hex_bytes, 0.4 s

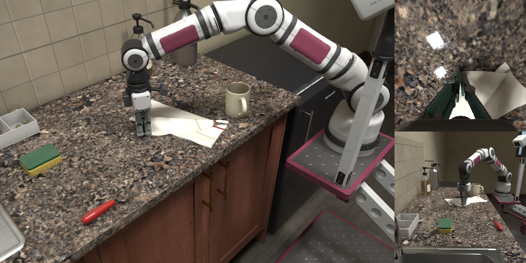R -169 645 869, 0 100 0, -30 0 95, 2. Camera 669, 0 60 80, 100 1 0

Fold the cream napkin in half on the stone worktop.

71D9DD6837F881AA9EFFF
